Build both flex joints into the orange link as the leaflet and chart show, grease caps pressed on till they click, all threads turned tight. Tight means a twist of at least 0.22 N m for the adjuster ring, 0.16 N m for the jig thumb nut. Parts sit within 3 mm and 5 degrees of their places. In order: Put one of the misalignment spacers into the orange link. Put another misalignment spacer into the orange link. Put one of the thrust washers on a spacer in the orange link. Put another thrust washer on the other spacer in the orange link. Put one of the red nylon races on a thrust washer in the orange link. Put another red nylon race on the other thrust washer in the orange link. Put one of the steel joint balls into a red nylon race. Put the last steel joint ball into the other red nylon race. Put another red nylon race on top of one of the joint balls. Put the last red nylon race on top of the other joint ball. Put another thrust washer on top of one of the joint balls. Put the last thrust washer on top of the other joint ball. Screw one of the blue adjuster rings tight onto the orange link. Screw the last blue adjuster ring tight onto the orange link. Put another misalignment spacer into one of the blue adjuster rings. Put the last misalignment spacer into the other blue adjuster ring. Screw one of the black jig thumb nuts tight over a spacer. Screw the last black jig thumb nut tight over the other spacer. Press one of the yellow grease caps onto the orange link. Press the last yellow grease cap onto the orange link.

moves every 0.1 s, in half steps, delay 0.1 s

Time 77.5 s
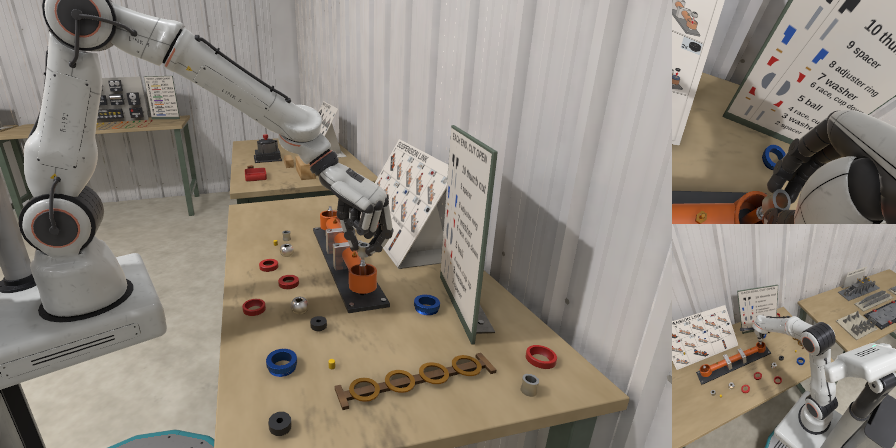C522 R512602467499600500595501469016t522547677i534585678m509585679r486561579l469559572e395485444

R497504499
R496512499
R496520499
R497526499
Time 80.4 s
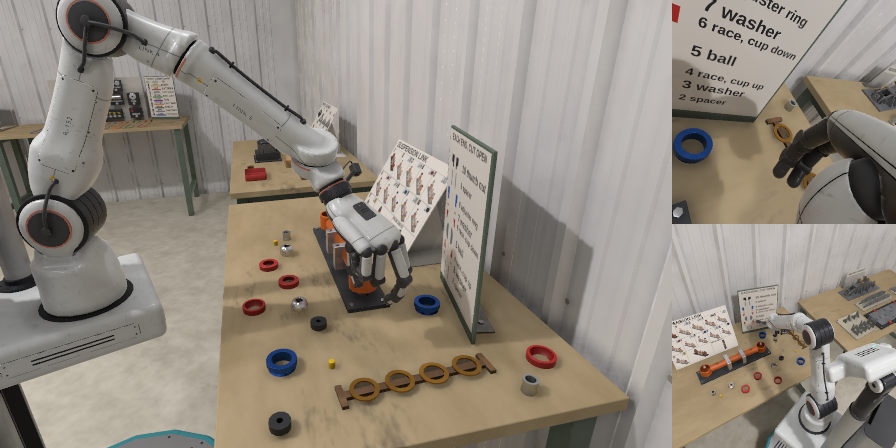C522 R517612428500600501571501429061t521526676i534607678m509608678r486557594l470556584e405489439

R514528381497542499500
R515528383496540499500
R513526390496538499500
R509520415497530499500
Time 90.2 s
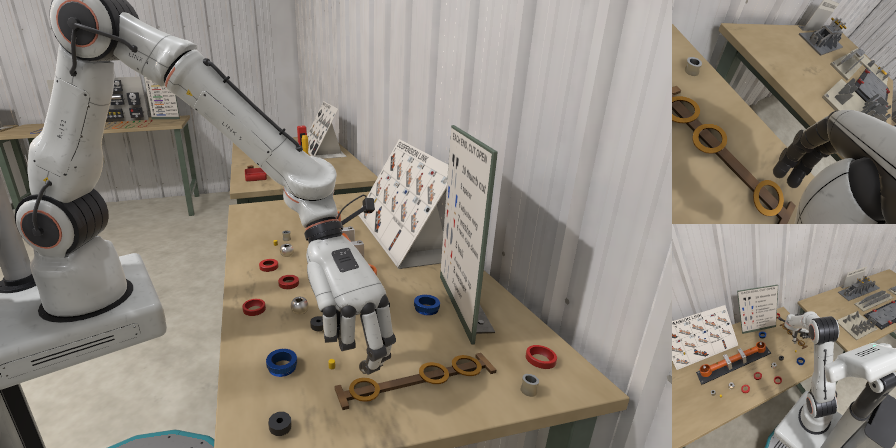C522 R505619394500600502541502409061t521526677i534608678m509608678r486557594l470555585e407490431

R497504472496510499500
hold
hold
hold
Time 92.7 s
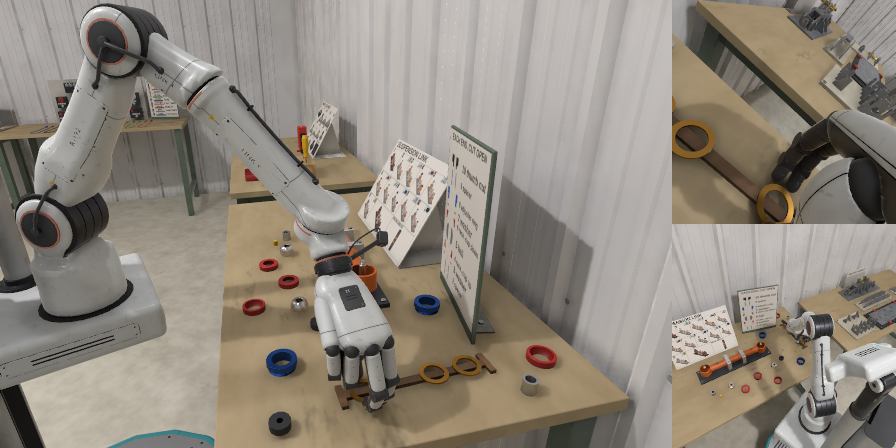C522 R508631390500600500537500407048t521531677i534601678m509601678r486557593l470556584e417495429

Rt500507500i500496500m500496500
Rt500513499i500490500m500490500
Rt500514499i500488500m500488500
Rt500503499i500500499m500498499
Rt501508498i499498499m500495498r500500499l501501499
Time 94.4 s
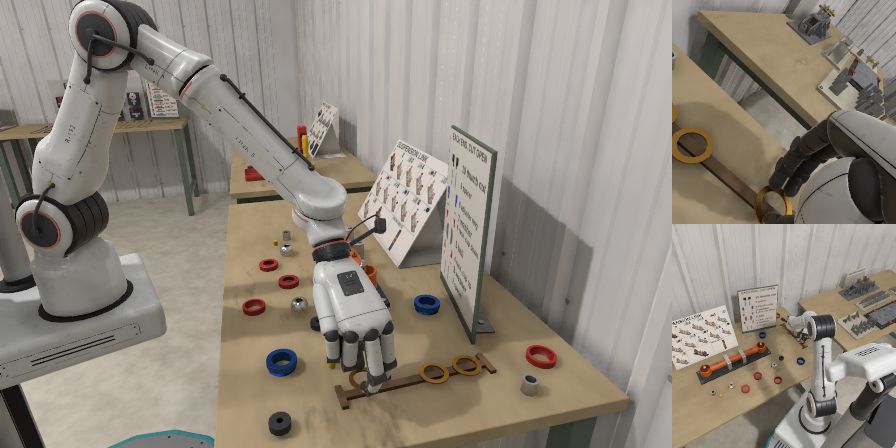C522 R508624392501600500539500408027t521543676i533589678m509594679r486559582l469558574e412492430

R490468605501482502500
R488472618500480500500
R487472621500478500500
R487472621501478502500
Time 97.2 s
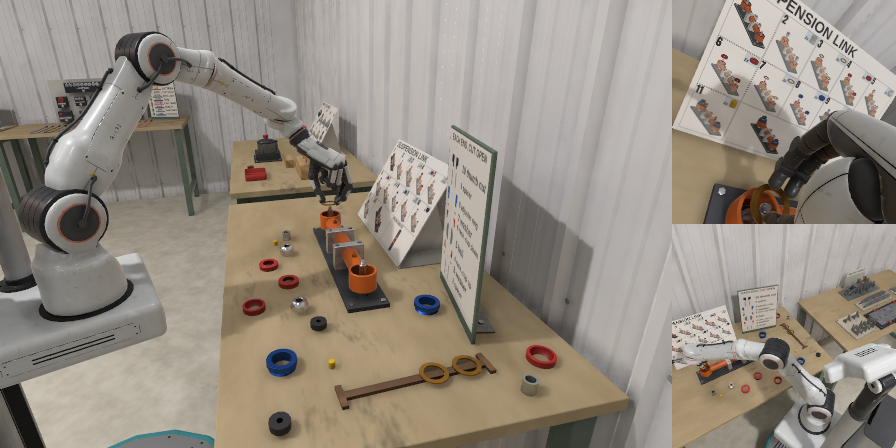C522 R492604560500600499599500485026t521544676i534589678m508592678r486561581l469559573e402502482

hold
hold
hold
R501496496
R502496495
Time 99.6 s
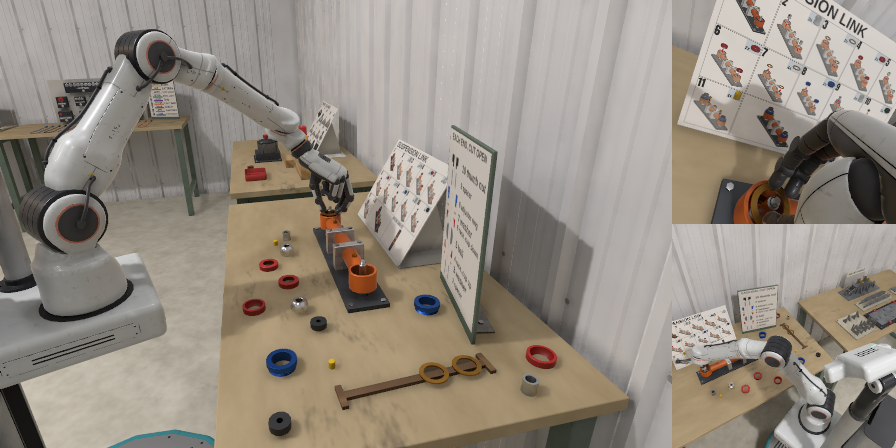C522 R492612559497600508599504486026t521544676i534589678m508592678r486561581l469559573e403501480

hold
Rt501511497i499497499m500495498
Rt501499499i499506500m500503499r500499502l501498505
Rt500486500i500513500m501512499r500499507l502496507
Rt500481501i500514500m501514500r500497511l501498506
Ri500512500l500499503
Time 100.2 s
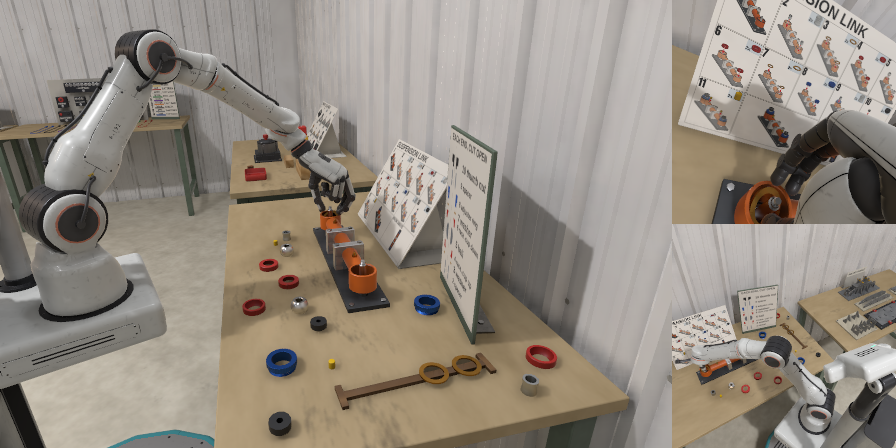C522 R492612559497600508599504486042t522536676i533599678m509600677r486559586l470556578e403501480

R499494496r500498505l500499502
R499480496r500500503l500500502
R498464494r500500502l500500502
R494456483500506500500l500500503
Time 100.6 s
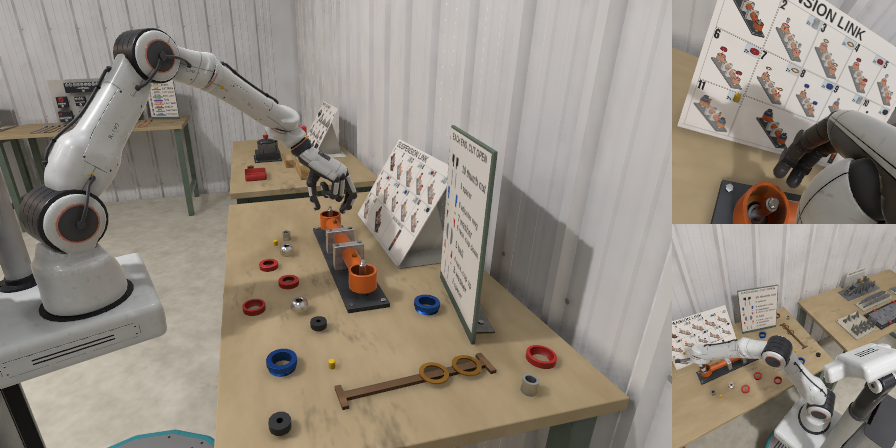C522 R492609559497600508599504486061t521525677i533607678m509607678r486557593l470556582e403501480

R486462467500512500500
R472480442500522500500l501500502
R461494416498532501500
R453504400496540499500
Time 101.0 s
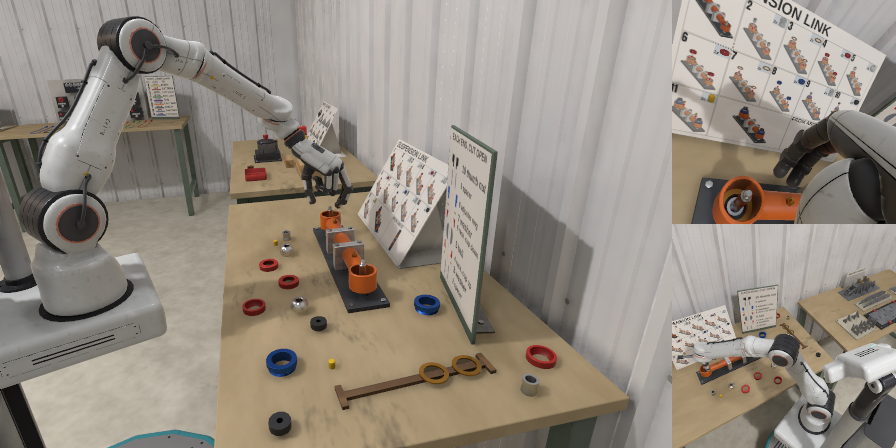C522 R488603550499600509596504473061t521525677i533608678m509607678r486557594l470555584e399496475

R451508394496542499500
R454510404494538502500
R462508416494532502500
R468510433494526502500
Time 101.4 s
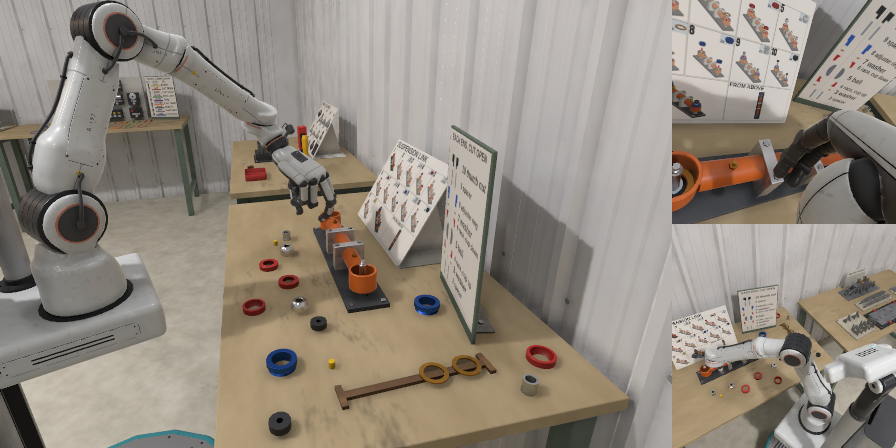C522 R479605529501600508585503447061t521525677i533608678m509607678r486557594l470555584e392490467

R470510438496524501500
R466514425497530503500
R457518405495538504500
R451520394494540502500
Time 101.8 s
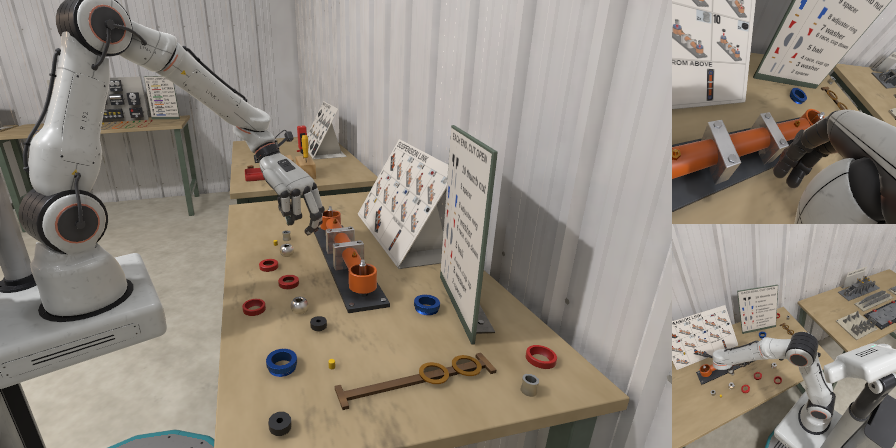C522 R470609510502600505568503427061t521525677i533608678m509607678r486557594l470555584e388487461

R450520392494542502500
R449522390497544503500
R450522392497542503500
R450520392495542504500
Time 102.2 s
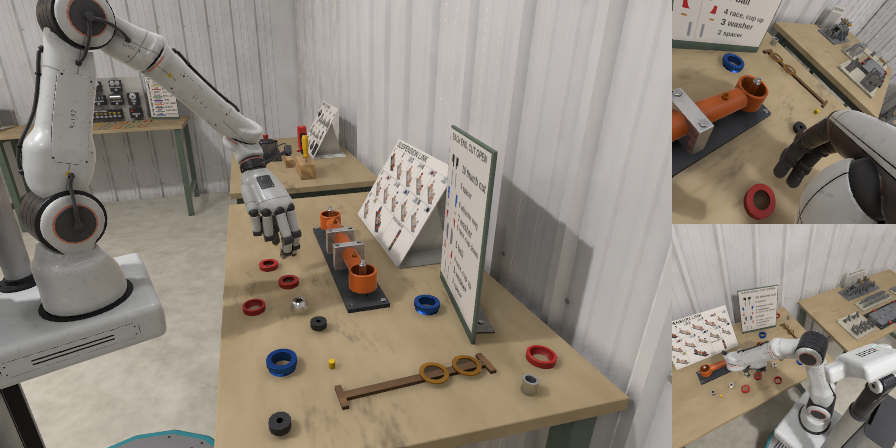C522 R461613490502600504545502411061t521525677i533608678m509607678r486557594l470555584e386485455

R450520392495542504500
R453520394495542504500
R455520401495540504500
R466514427495530504500
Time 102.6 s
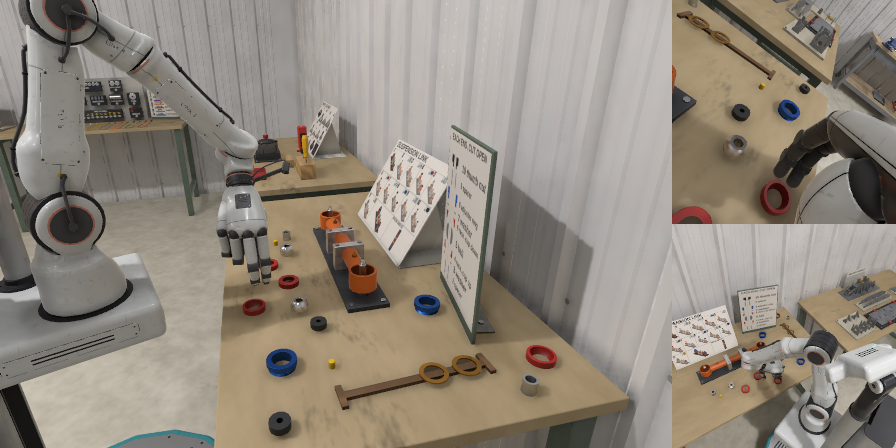C522 R450617467501600502515502401061t521525677i533608678m509607678r486557594l470556584e383483449

R477508453497518503500
R488504477496510501500
hold
R500500500498500501500
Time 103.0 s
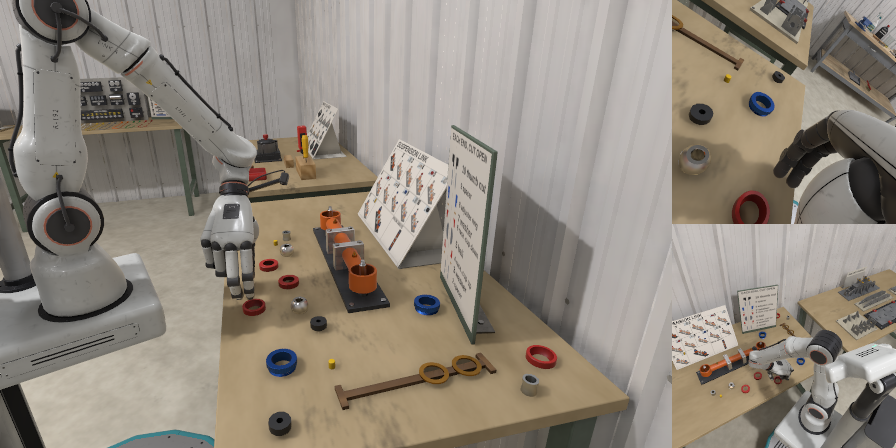C522 R446619458500600500503500400061t521525677i533608678m509607678r486557594l470556584e382482446

hold
R501502497t500503500i500498500m500497500
R507512495t500506500i500496500m500495500
R515524495m500495500
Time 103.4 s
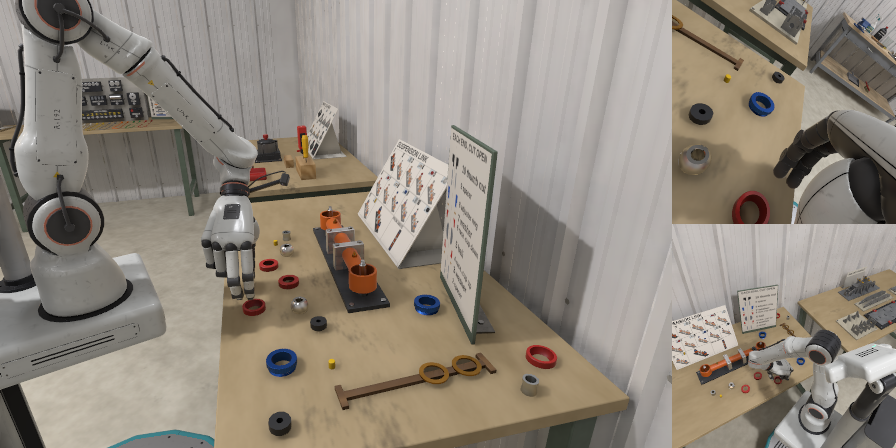C522 R446620458500600500503500400056t522528677i533606678m509604678r486557594l470556584e383483447

R514536497t500505500i500496500m500496500
R508542497t500499500i501500500m499500500
R501536497t500505499i500498500m500497499r500500499l500500499
R499522498t500501500m500499500r500499500l500500501
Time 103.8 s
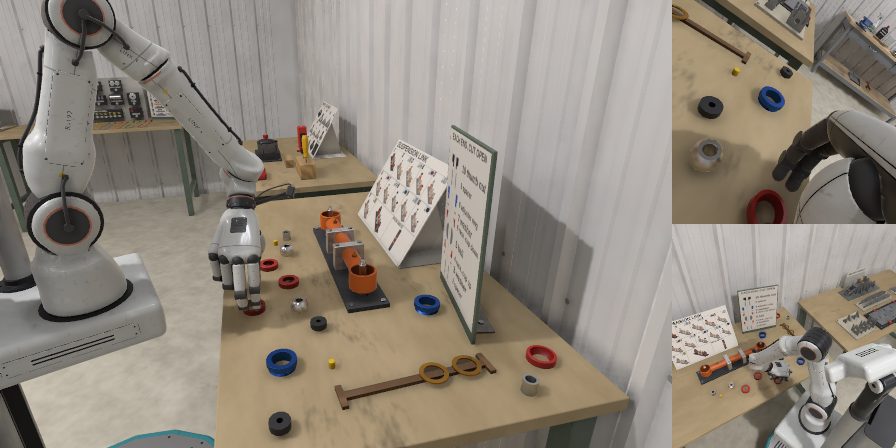C522 R449628457500600500503500400050t522531677i534603678m509601678r486557594l470556584e389484451

Rt500503500i500499500r500500499l501500500
Rt500507499i500497500m500497500r500501496l500501497
Rt500499500i500499500m500501500r500501500l501500500
Rm500501500r500500501l500500501
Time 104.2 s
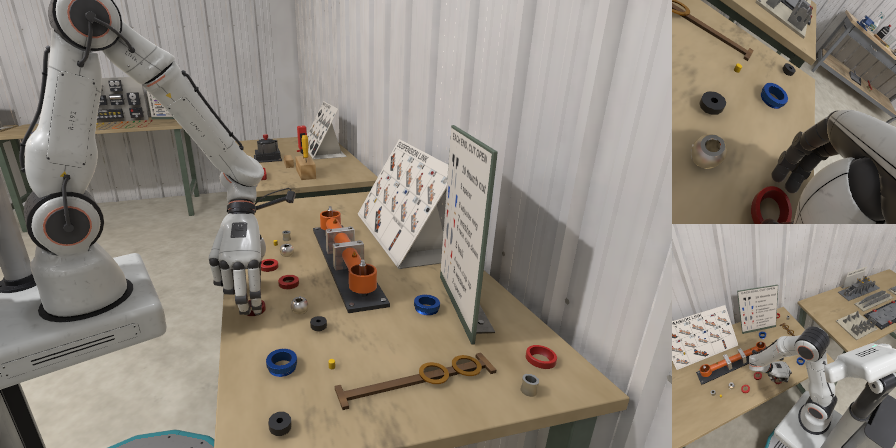C522 R449630457500600500503500400041t522537676i533600678m509599678r486558592l470556583e391485452

hold
hold
R500500500
R498502501
hold
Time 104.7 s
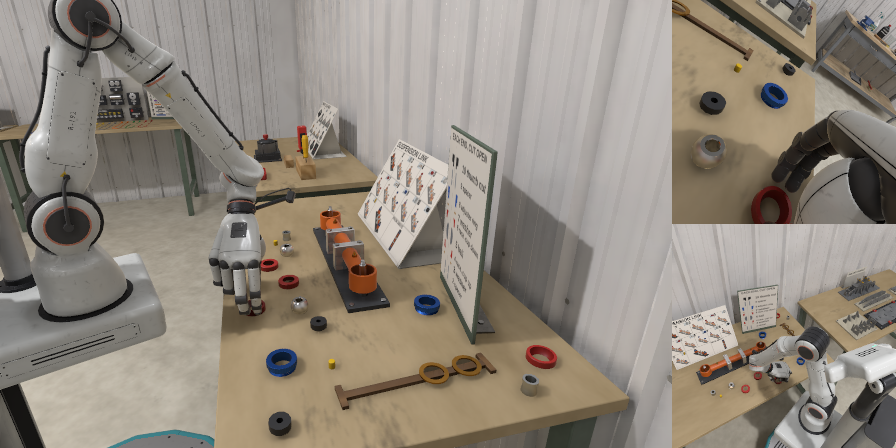C522 R449630457500600500503500400046t522533677i533600678m509600678r486557593l470556584e391485452

hold
hold
Rt500505500i500496500m500495500
Rt500511500i500490500m500489500
Rt500512500i500489500m500488500
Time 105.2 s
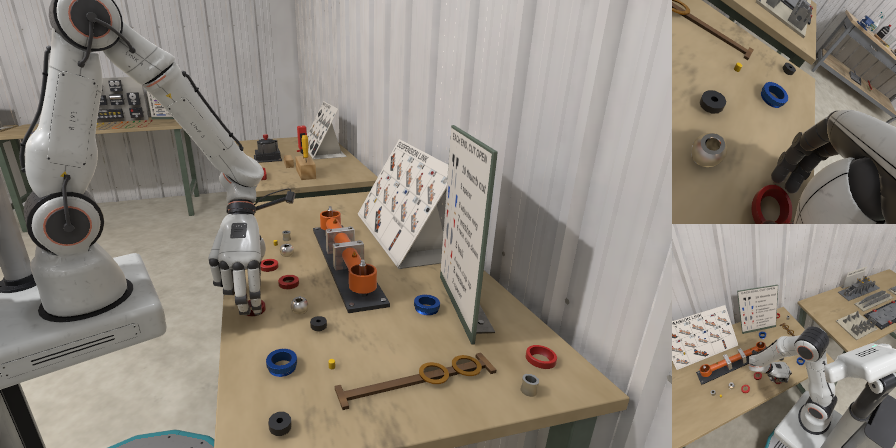C522 R448630457500600500503500400041t522536677i533598678m509597678r486557593l470556584e391485453

Rt500499500i500489500m500501500
Rt500502499i500501500m500498498
Rt500505498i500502499m500496498r500500497l500500497
Rt501510498i500499499m500492498r500500496l501500496
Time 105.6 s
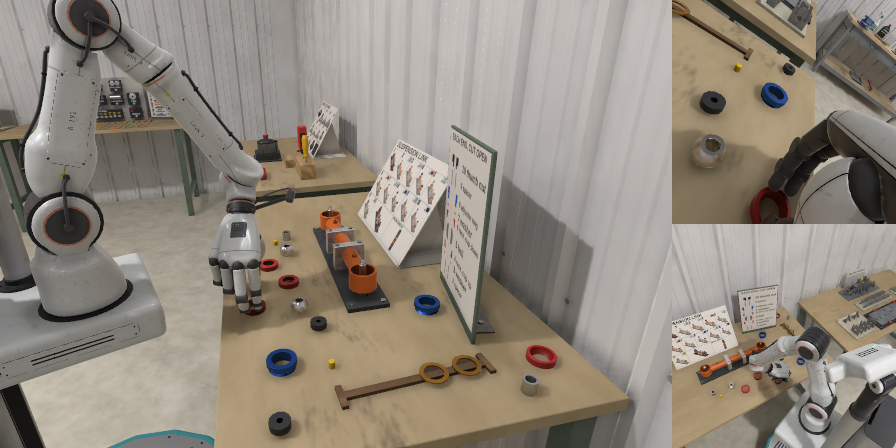C522 R448630457500600500503500400030t521541676i533590678m509593678r486557593l470556584e391485452

Rt501511498r500500496
Rt501511498i499496500m499492498r500500496l501501496
Rt501512497r500500496
Rt501513497i499497499m499491497r500501496l500501497
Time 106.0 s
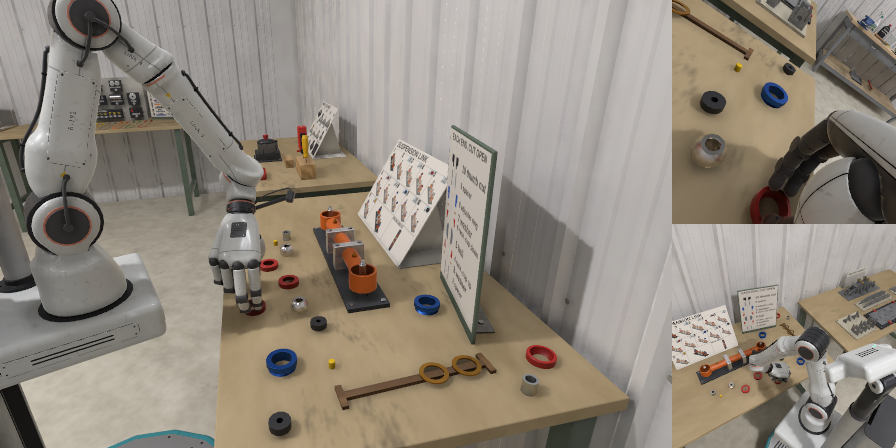C522 R449630457500600500503500400028t522542676i533588678m509593679r486557587l470557578e391485452

R499492498t501514497m500491497r499501496l500501497
R499476498t501515496i500496498m500490496r499501496l500501497
R506458500500496500500
R518444502500490500500m500490497r500501497l500501497
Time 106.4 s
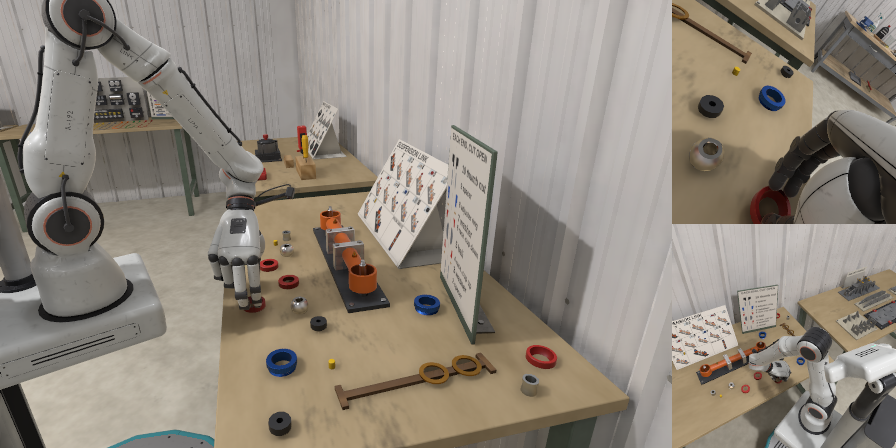C522 R449626457500600500504500400028t522542677i533588677m509593679r486558583l469558575e389484451

R538444506500480500500
R565456509500466500500i499496499r500502498l500501498
R589464512500452500500
R602466513500444500500
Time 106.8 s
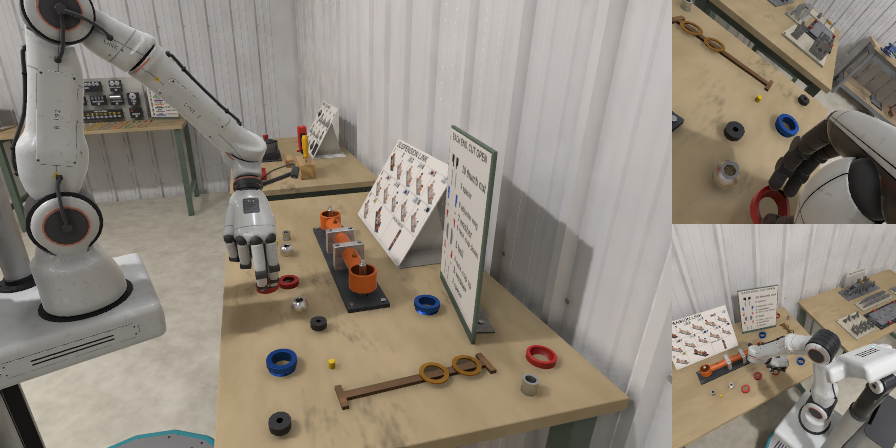C522 R459615459500600500524500403026t522544676i533588677m509592679r486559580l469559572e383483446

R609464515499440498500t501507498i500497500m499495498r499502499
R609464515501440497500i500498500
R609464515501440497500t499491504i501502502m500500502r500497514l501496512
R606464514501440496500t498492504i501501502
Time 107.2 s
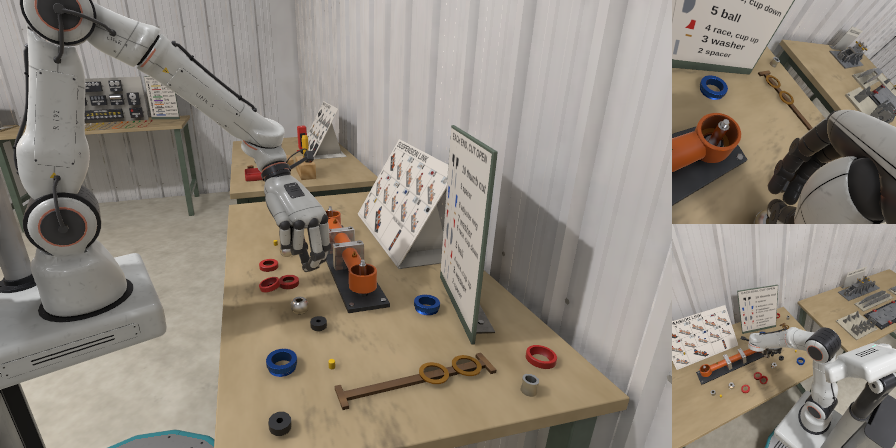C522 R486607463498600500568502427007t523555674i533584677m508583676r486559583l469558575e386483445

R605468515501442496500t499492503i501504501m501504502
R565480509502466495500t500504499i500497499m500498499r500500501l501500501
R520492502502490495500t500501500i500499500m500500501r500500501l501500501
Rt500505499i499497500m500497500r500500499l501500500
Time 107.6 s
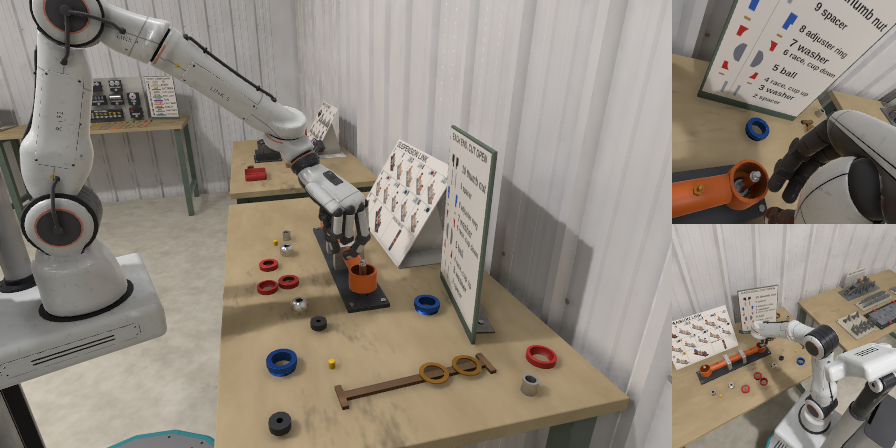C522 R501603465498600500585502448012t522551676i534585677m509583677r486557593l470555584e390484444

Rt501508498i499496499m500497499r500500496l500501497
Rt500498501i500500501m500501500r500500499l500500499
R499498498500500500500i501501501m500502501r500500502l500500502 B501498500
Rm500502501 B503489500
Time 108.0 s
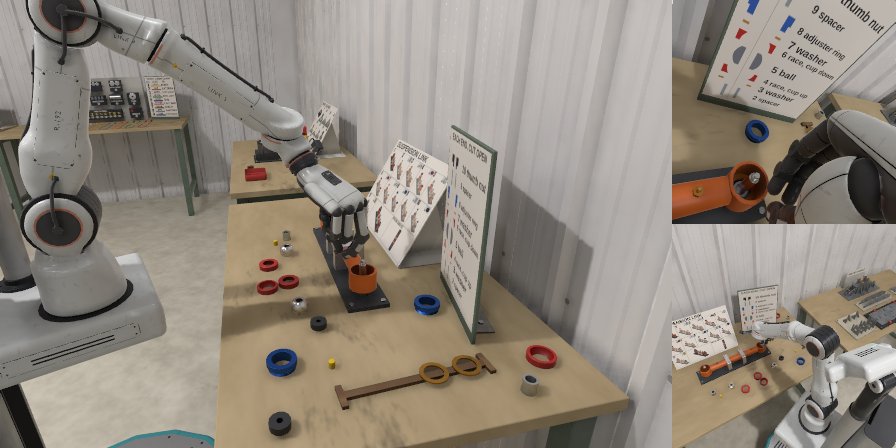C522 R500602465500600500585500448011t522551676i534583678m509583678r486557592l470555583e389483444

B507477500
B509471500
R503502497 B507476499
B503489499
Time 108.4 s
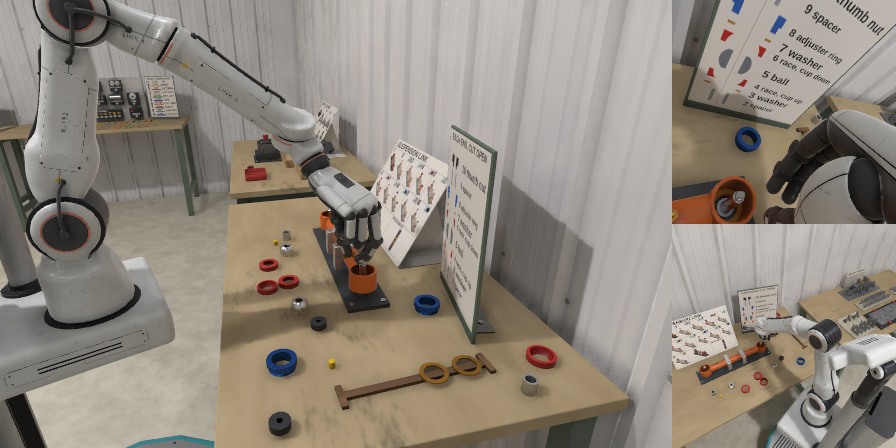C522 R508602457499600500585500448013t521549677i534583678m509584678r486557594l470555585e395483438

hold
hold
hold
hold
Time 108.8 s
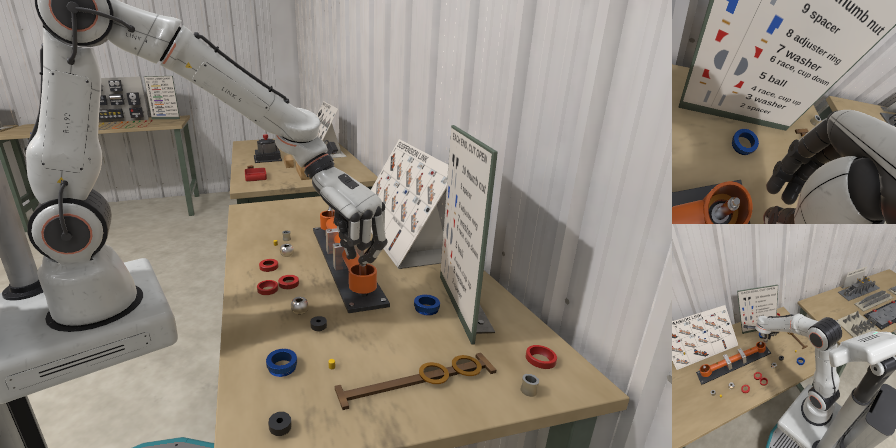C522 R509602457499600500585500448013t521549677i534583678m509584678r486557594l470555585e397483436

hold
hold
R480504505500504500500t500497500i500503500m500503500
R457510515500510500500t500492500i500508500m500508500
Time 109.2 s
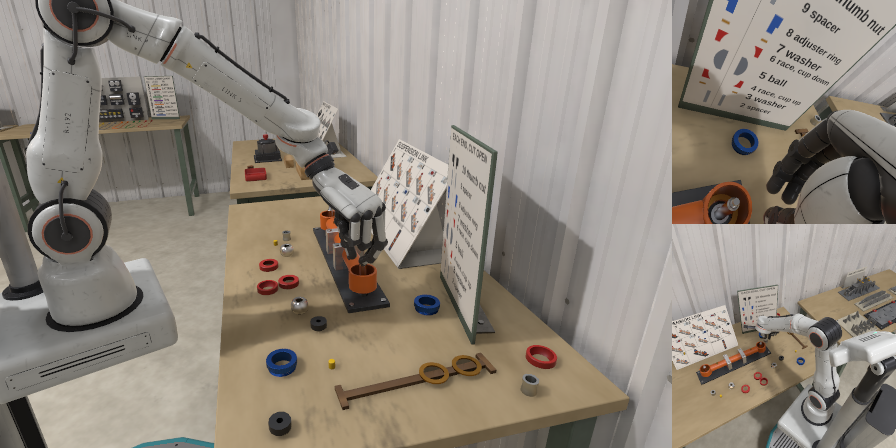C522 R509602457499600500585501448013t521549677i534584678m509584678r486557594l470555585e397483436

R426518525500516500500t500487500i500513500m500513500
R402526534500522500500t500484500i500516500m500516500
R388532539500524500500t500484500i500516500m500516500
R385532542500526500500m500510500
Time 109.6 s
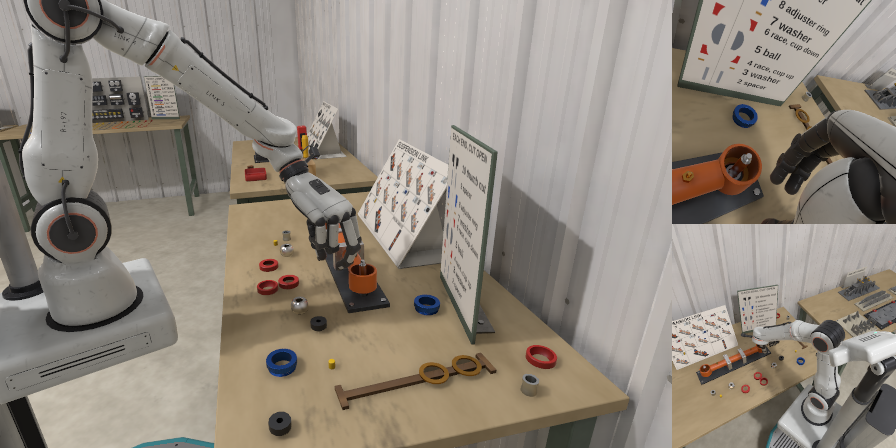C522 R488608464501600500576499434051t521531677i534603678m509603678r486557594l470555585e390482437

R385534542499526503500
R387534541499526504500
R390534538502524506500
R394532537502524506500
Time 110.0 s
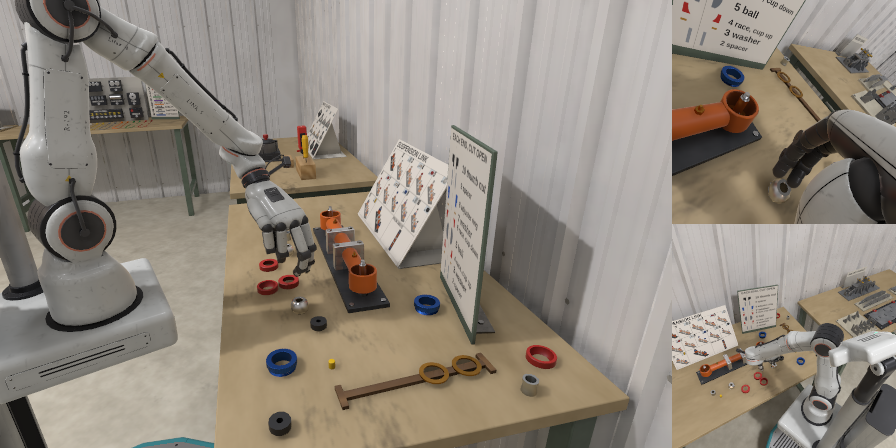C522 R467615473502600499563498422060t521526677i534607678m509607678r486557594l470555585e388482439

R417524529501518504500
R445516519501512504500
R475508507502506506500
R492502501
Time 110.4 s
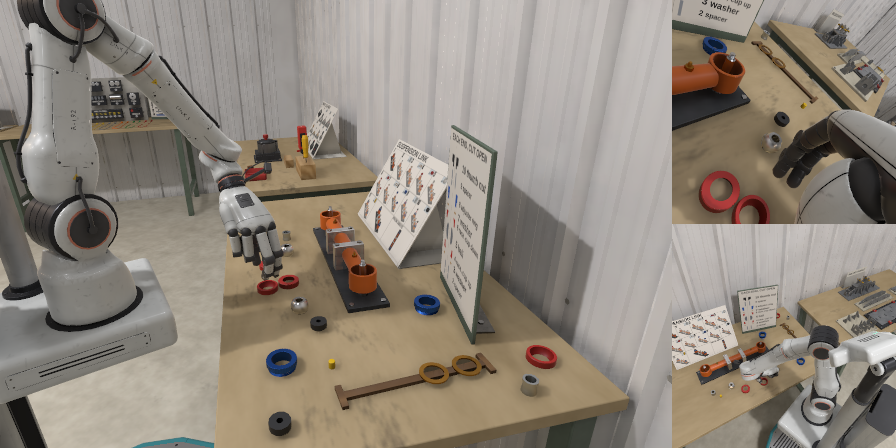C522 R451619478502600499553498415060t521526677i534607678m509607678r486557594l470555585e387483443

hold
hold
R509512501t500505500i500496500m500497500
R516524505t500507500i500494500m500495500
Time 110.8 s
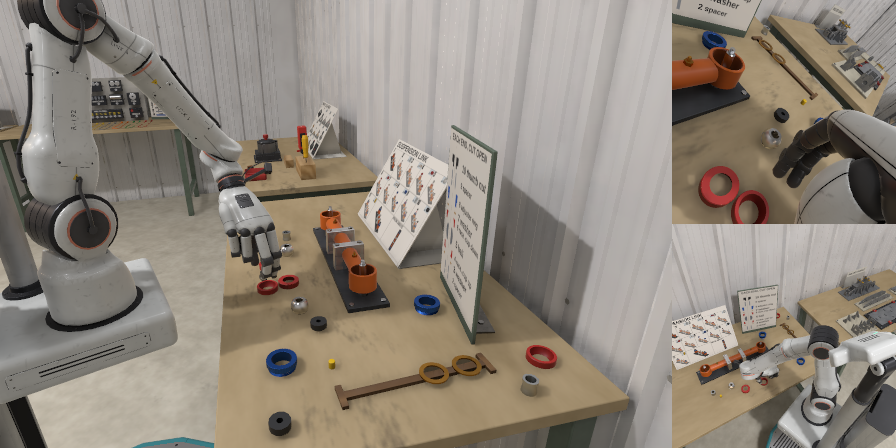C522 R451620478501600500553500415060t521526677i534607678m509607678r486557594l470555585e387483443

R514538504i500494500m500495500
R507544502t500502500i500498500m500499500
R502536499t500507499i499496499m500496499r500500498l501500498
R499520498t500501500i500498500m500499500r500499500l501500500
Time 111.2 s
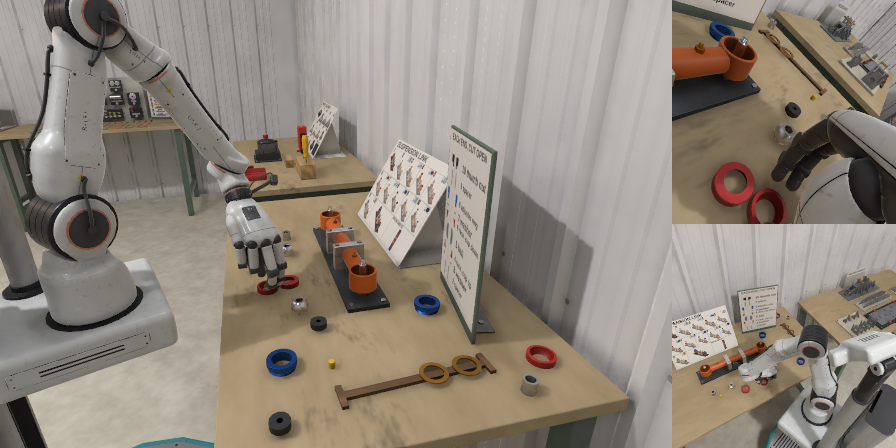C522 R453628479500600500553500415048t521533677i534601678m509602678r486557594l470555585e393485450

R499508498t500499500i500499500m500499500r500500501
Ri500501500r500500501l500500501
Rt500497500
hold
Rt500503500i500498500m500498500
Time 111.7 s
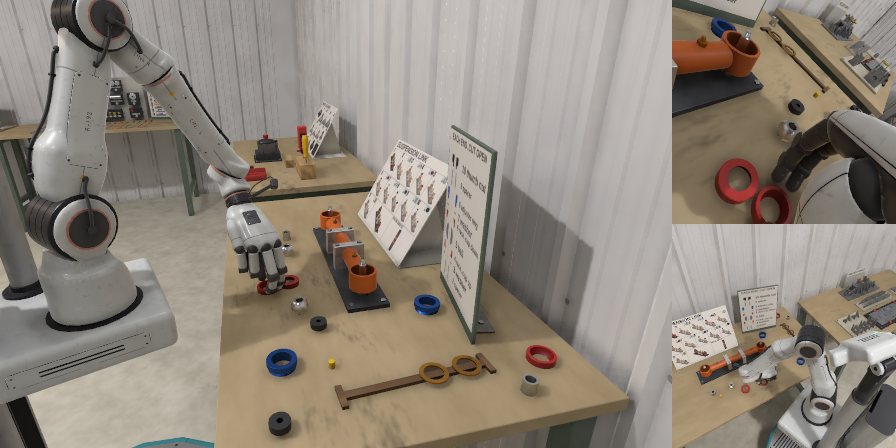C522 R453630479500600500553500415047t521532676i534600678m509601678r486557594l470555585e394486452

Rt500509500i500492500m500492500
Rt500512500i500489500m500488500
Rt500511500i500488500m500488500
Rt500502499i500501500m500499499l500500499
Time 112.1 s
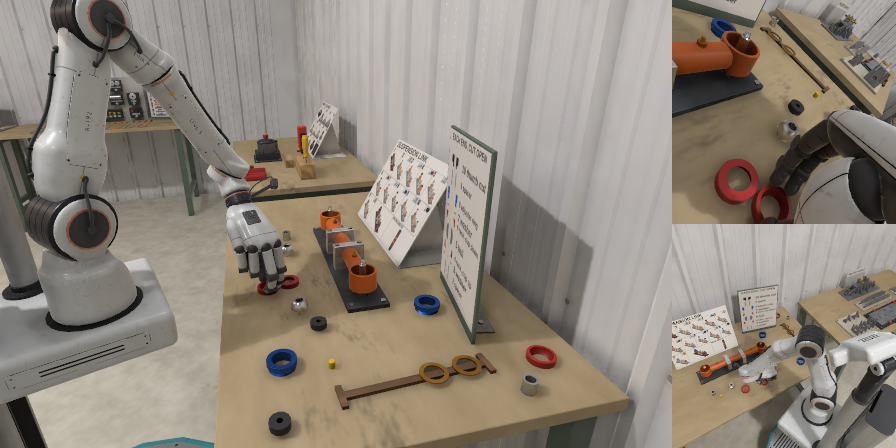C522 R453630479500600500553500415030t521541677i534590678m509594679r486557594l470555585e394486452

Rt501504498i499502499m500499497r500500496l500501497
Rl501500496
Rt501505499i500499499m500498499r500500496l501501496
Rt501505499r500500496l501501496
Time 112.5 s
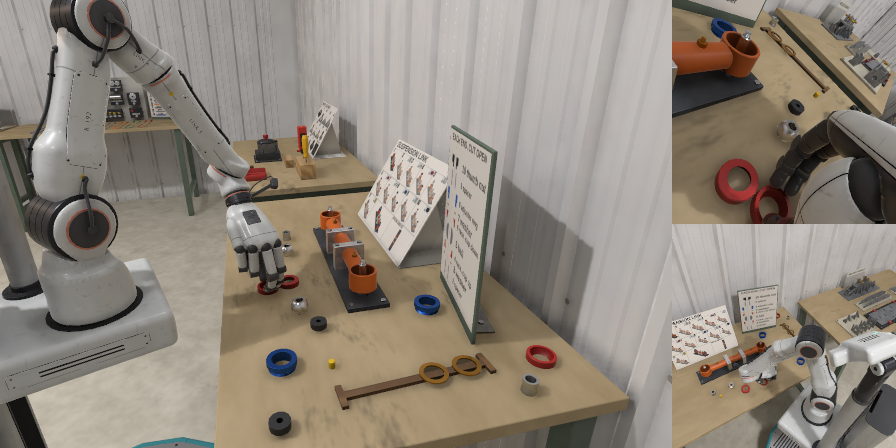C522 R453630479500600500553500415030t521542676i533592677m509594677r486557590l470556581e394486452

Rt501506499m500497499r500500496
Rt501507498i499498499m500496498r500501496l500501497
R499498498t501508498r500501496l500501497
R499480498t501508498m499495498r500501496l500501497
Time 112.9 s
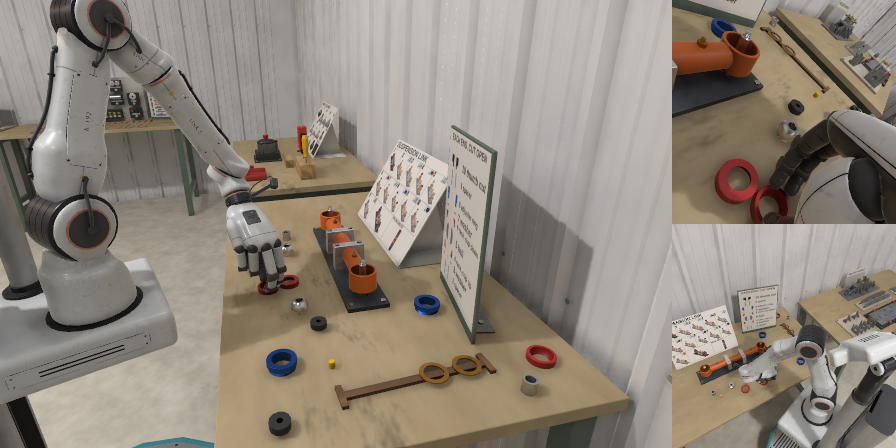C522 R453630479500600500553500415028t522543675i533591676m509595677r486558585l470557577e394486452

R503458501500498500500t501508498i500498500r499501497l500501497
R509446514500494500500r499501497l500501497
R515446531500488500500r500502498
R529456560500478500500r500502498
